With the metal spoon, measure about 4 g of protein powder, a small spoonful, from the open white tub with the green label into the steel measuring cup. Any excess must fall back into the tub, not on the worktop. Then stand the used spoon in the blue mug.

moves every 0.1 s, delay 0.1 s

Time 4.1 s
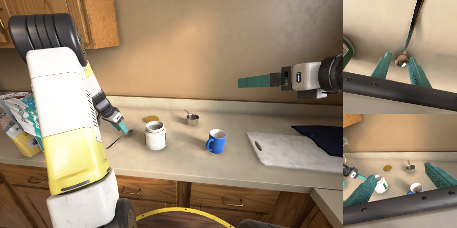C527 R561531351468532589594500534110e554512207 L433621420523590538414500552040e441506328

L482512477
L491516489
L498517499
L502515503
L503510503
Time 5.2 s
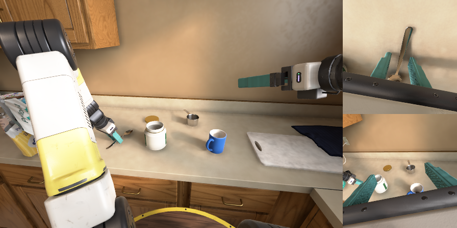C527 R561531351468533589594500534110e554512207 L429631416523590538414500551040e436509330

hold
hold
hold
hold
hold
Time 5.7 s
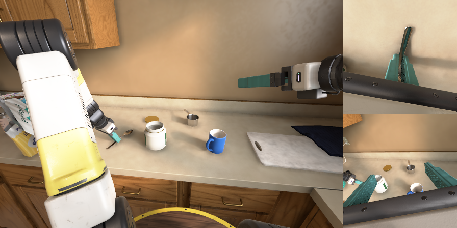C527 R561531351468533589594500534110e554512207 L429631416522590538414500551008e436509330

hold
L501495499500501501500
L501489499499501501500
L501477499496503502500
L502466498493507505500
L506455496488511509500
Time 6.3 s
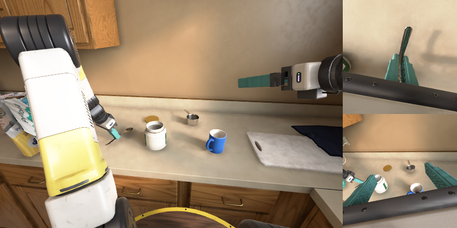C527 R561531351468533589594500534110e554512207 L429621416521593531417500556008e441506328

L509448495484514513500
L514444494482516516500
L519445494482518518500
L524447494483518520500
L530450495484518521500
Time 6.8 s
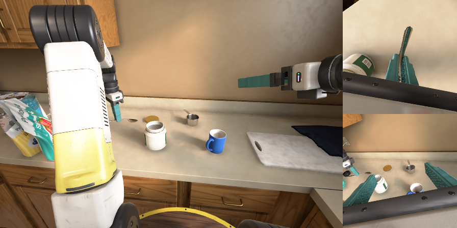C527 R561531351468533589594500534110e554512207 L438592413495600498438499579008e456503330

L535454494485518522500
L539459493487518523500
L543466492489518523500
L545474491490518523500
L542486492492516522500
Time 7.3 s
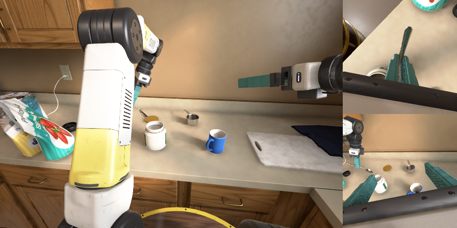C527 R561531350468533589594500534110e554513206 L460572410452586485469499595008e476504333

L536497493494514520500
L525503495496510514500
L514505497498506508500
L505504498499503503500
L501501499500501501500
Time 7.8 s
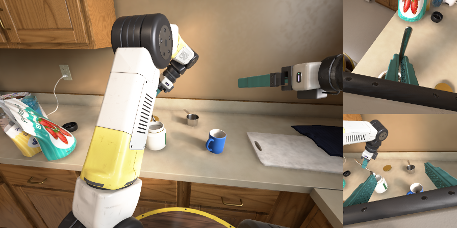C527 R561531351468532589594500534110e554513206 L471573408431572490486500599008e487507334

hold
hold
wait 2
L498500499
hold
hold
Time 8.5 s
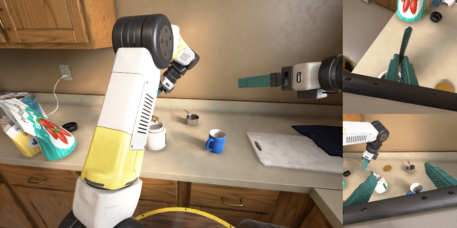C527 R561531351468532589594500534110e554513207 L471573408431571490485500599008e487507334

hold
L500505499500500502500
L501513499499500505500
L502524499499500510500
L503533499499500513500
L502537499498501513500
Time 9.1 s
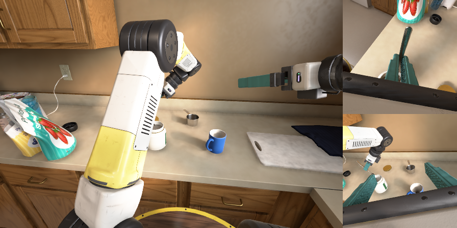C527 R561531351468532589594500534110e554512207 L472581408423563489485499599008e494512339

L499536499498500512500e525523517
L498533499499500509500
L498529499499500505500
L499523498500500500500
L502516499501500495500
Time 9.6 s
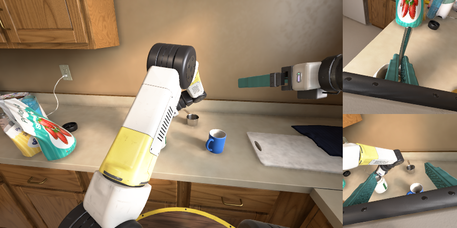C527 R561531350468532589594500534110e554513206 L472599408414549487486500599008e503522345

L503510500502500490500
L503506500502500486500
L503505499502500483500
L503505499502500482500
R499499499 L504505500503500483500
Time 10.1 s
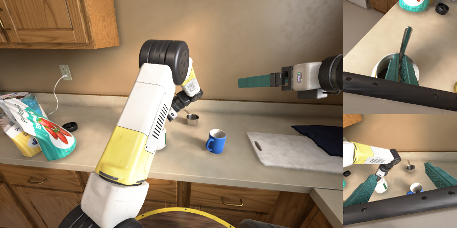C527 R561531350468532589594500534110e554513206 L474605408427568490486500599008e494515343

L504506500503500483500
L505505500502500485500
L505504500502500489500
L503502500501500493500
L500498499501500496500
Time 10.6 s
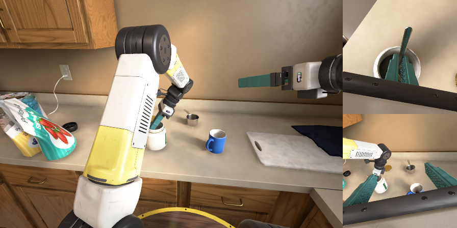C527 R561531351468532589594500534110e554512207 L477608409447585493486499599008e485510339

L498493498501500496500
L495488498501500495500
L491486498501500491500
L488486497502500487500
L484488497502500483500
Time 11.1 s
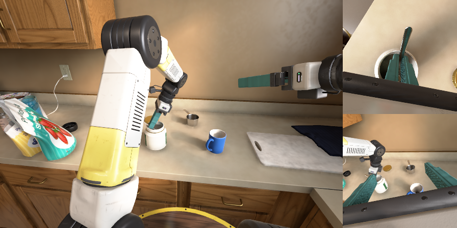C527 R561531351468532589594501534110e554512206 L474603408458591494486499599008e476505334

L482492497502500481500
L482495497503500480500
L483495497503500479500
L485497496503500479500
L486500497503500480500
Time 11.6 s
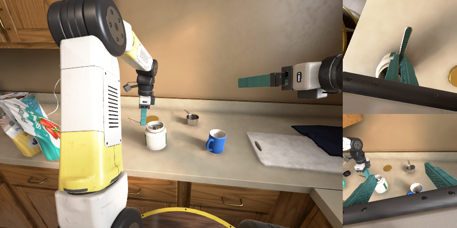C527 R561531351468532589594500534110e554512207 L464599407498600500486500599008e459500325

L490502497503500480500
L492502498503500480500
L494498498503500481500
L494495498502500482500
L495493498502500487500
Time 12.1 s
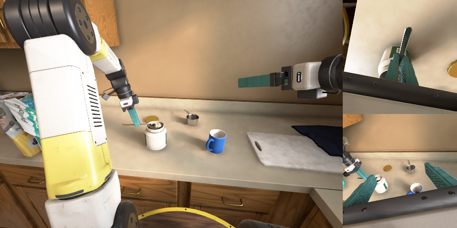C527 R561531351468532589594500534110e554512207 L460600406530595505486500599008e448501322

L496493499502500492500
L499495499501500496500
L500498499
hold
hold
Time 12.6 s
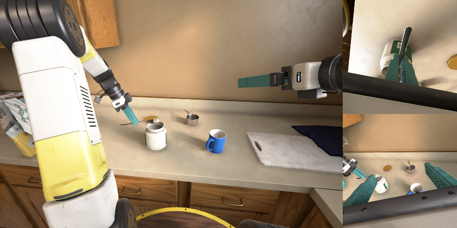C527 R561531351468532589594500534110e554512207 L459598406541591506486500599008e446501322

hold
hold
L501499499
hold
L501500498
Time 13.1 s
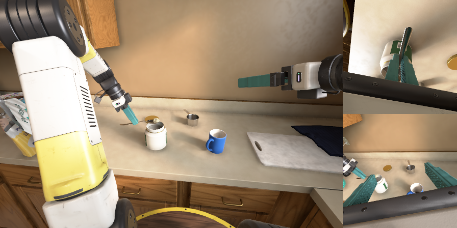C527 R561531351468533589594500534110e554512207 L459598406541591506486500599008e446501322

hold
hold
L503496500499498500500
L506494501499496500500
L511492504500494501500
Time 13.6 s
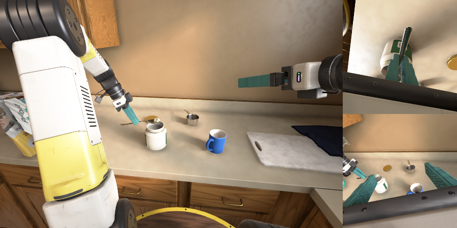C527 R561531351468532589594500534110e554512207 L461597406540591507483500599008e446501321

L516490507500492501500
L523489510499488501500
L529490513498485502500
L534493516498485502500
L536496518499484502500
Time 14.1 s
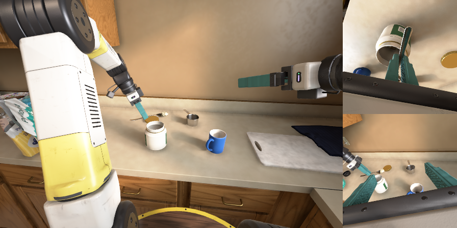C527 R561531351468532589594500534110e554512207 L474592413535593513460502592008e453499322

L538498518499484502500
L539500518499484502500
L539502519499484502500
L539503519499484502500
L539505519499484502500
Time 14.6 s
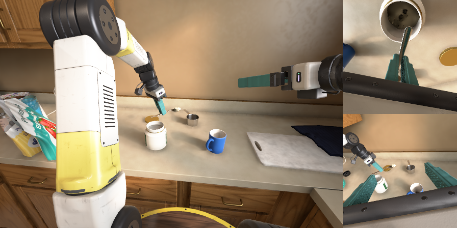C527 R561531351468533589594500534110e554512207 L496593424525595519434502575008e464501328

L539507520499484502500
L539510520499484502500
L539513519499484502500
L536516516499485502500e538518519
L532519514499486501500
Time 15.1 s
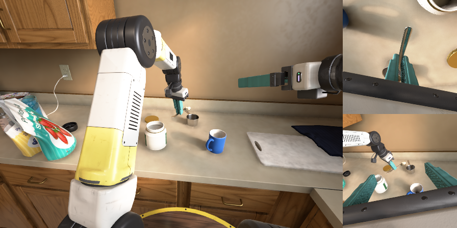C527 R561531351468532589594500534110e554512206 L517600435515596522415501552008e482509339

L526518511500488501500
L519516508500490501500
L512511504500493501500
L506508501500496500500
L502503500
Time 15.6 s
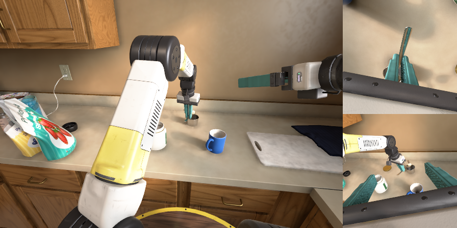C527 R561531350468532589594500534110e554513206 L527608439509597523407500537008e493516344

hold
L500499499500500500500
L499499499
hold
hold
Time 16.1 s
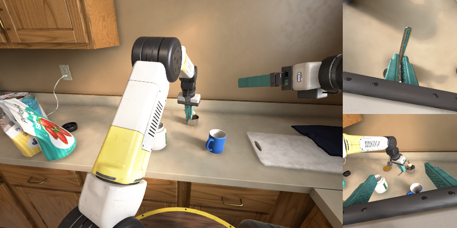C527 R561531350468532589594500534110e554513206 L527608439509597523407500537008e493516344

L500499498499499498500
L502499498496497495500
L503498498493495490500
L504499498491493486500
L505498498488491483500
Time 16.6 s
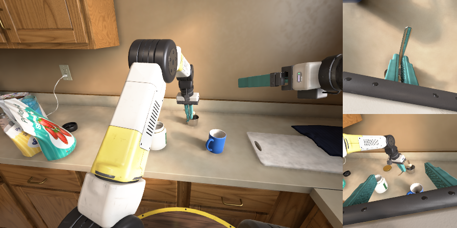C527 R561531350468532589594500534110e554512206 L528608439521597515406516529008e489518348

L506498498486490481500
L505497499486490479500
L505497499486489479500
L504496500485489480500
L503495501485490480500
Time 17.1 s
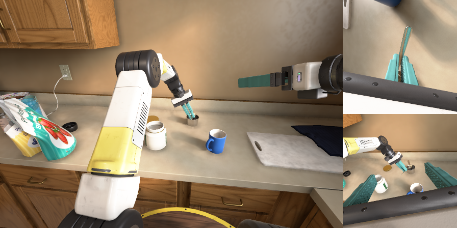C527 R561531350468532589594500534110e554513206 L532607439553585497415553501008e477527357

L503496501486490480500
L502496501486489480500
L501494503485489480500
L500495503486490480500
L500495503487491482500
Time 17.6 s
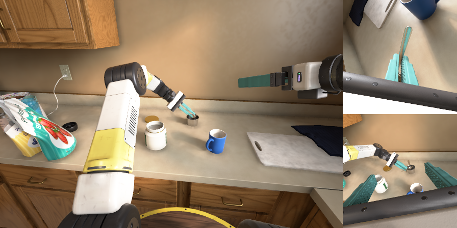C527 R561531350468532589594500534110e554513206 L533604441584554491447577465008e464537364

L499495503489492484500
L499497502492494488500
L499498501495496493500
L500499499498498497500
hold
